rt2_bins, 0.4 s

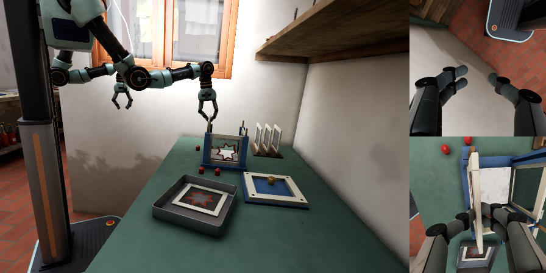R 608 -224 226, 15 -10 -98, 83 -53 18, 1, tips 0 -9 144, 12 9 146, -12 9 146. L 263 258 204, 2 2 -100, -99 -11 -2, 32, tips 0 25 145, 12 -24 147, -12 -24 147. Base. Camera 96 -1131 437, 46 84 -28, 89 -46 7

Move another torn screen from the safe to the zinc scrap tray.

0 128 128 201 130 127 126 255 128 128 128 128 128 128 128 127 127 128 128 128 128 128 128 190 128 128 128 128 128 128 128 128 128 128 128 128
